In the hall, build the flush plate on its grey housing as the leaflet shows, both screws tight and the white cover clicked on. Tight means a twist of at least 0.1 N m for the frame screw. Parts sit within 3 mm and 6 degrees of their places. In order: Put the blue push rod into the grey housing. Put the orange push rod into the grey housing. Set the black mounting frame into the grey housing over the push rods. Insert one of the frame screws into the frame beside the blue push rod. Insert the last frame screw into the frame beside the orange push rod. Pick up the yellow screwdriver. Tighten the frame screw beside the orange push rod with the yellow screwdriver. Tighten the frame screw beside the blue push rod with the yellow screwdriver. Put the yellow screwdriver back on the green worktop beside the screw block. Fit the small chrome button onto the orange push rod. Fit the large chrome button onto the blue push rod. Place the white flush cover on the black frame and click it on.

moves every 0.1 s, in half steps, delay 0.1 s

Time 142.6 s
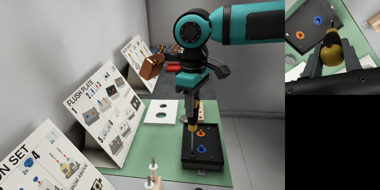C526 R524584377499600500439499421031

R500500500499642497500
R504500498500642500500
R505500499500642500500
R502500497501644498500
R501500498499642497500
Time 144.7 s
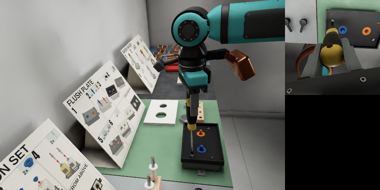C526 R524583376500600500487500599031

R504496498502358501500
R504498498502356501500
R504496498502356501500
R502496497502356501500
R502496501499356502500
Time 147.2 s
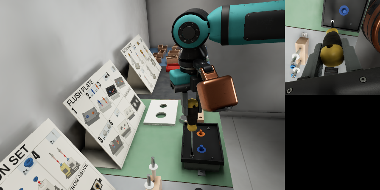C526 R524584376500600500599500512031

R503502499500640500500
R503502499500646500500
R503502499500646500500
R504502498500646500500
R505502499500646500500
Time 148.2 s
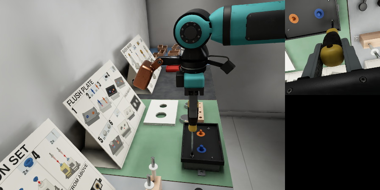C526 R524584377499600500472499404031

R500502496501648498500
R505502496500648500500
R503502499498646499500
R503502499498646499500
R501500498498646499500
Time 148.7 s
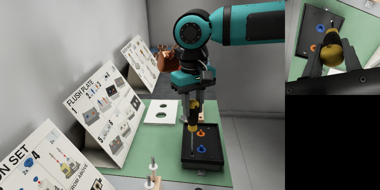C526 R524584376499600500403499476031

R499500497499648497500
R503500499498646499500
R501500498498646499500
R501500498498646499500
R501500498498648499500
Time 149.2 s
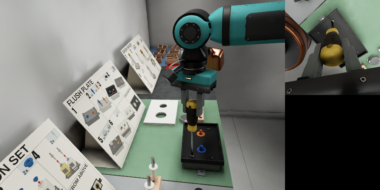C526 R524584376500600500422499563031

R501500498498640499500
R502500497500600500500
R502500497500556500500
hold
hold
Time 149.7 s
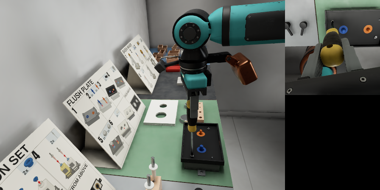C526 R524584376500600501505499600031

hold
hold
R501494498
R500488500498494499500
R500486500498454499500
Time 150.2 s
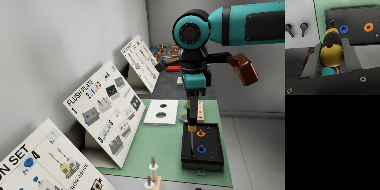C526 R524584376500600501508499600031

R502488497500410500500
R505492499499376502500
R507494497501362503500
R504496498502356501500
R502496497502354501500
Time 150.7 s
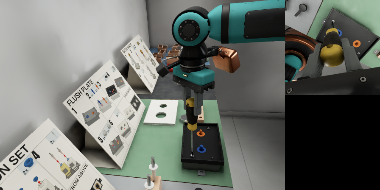C526 R524583376500600499442501581031

R504498498502354501500
R504498498502356501500
R505496499501356503500
R502496501499356502500
R502496501499356502500
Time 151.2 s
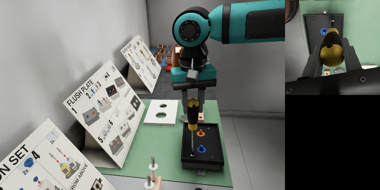C526 R524583376500600500400500491031

R500498500500356500500
R503496495502354501500
R507496497501354503500
R504496500499354502500
R504496500499356502500
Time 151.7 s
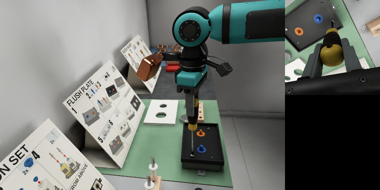C526 R524583376500600500457500410031

R500498500500356500500
R501498498500356500500
R501496498500356500500
R503496499500354500500
R503496499500354500500
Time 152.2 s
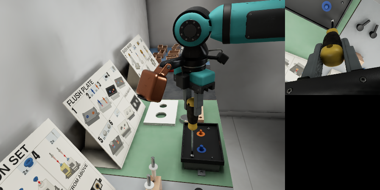C526 R524583376500600500556501417031

R503496499500354500500
R500498496501356498500
R499498497501364498500
R499506497501402498500
R502512501498454499500
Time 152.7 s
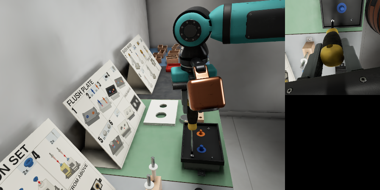C526 R524583376499600500600501503031

R502510501498526499500
R504504498500586500500
R504504498500624500500
R504502498500640500500
R504502498500644500500
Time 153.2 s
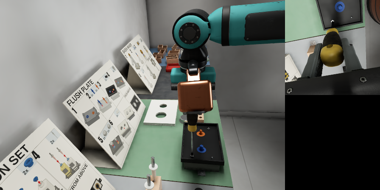C526 R524584376500600500595500470031

R504502498500646500500
R504502498500646500500
R504502498500646500500
R503502499498646499500
R501502498499648497500
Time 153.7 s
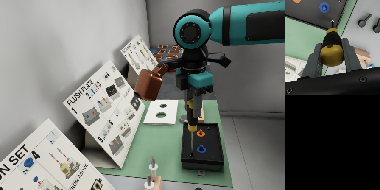C526 R524584377499600500523500403031

R500502496501648498500
R502502497501648498500
R505502496500646500500
R504502498500646500500
R503502495500646500500
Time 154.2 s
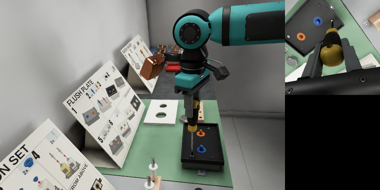C526 R524584377499600500428499431031

R499502497499646497500
R501502498498646499500
R501502498498648499500
R501500498498648499500
R502500497500648500500
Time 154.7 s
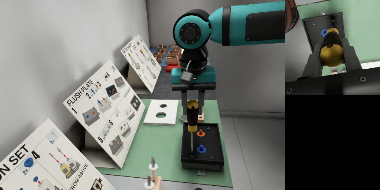C526 R524584376499600500404499527031

R501500498498646499500
R501500498498646499500
R500500500498646499500
R500500500498640499500
R502500497500600500500
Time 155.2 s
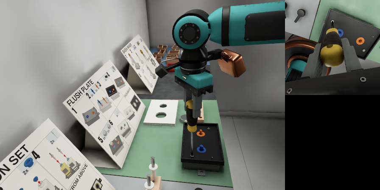C526 R524584376500600500474500596031

R502500497500556500500
hold
hold
hold
hold
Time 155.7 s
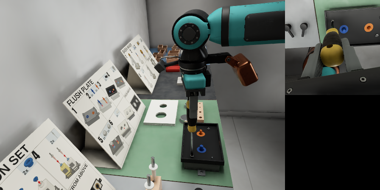C526 R524584376500600500507500600031

R503494499
R505488499499494502500
R502486497500456500500
R502486497500410500500
R501492498500376500500
R503496499500362500500
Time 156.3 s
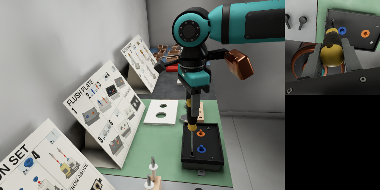C526 R524583376500600500478500598031

R504498498502358501500
R504496498502356501500
R502496497502354501500
R503496502499354502500
R504498500499354502500
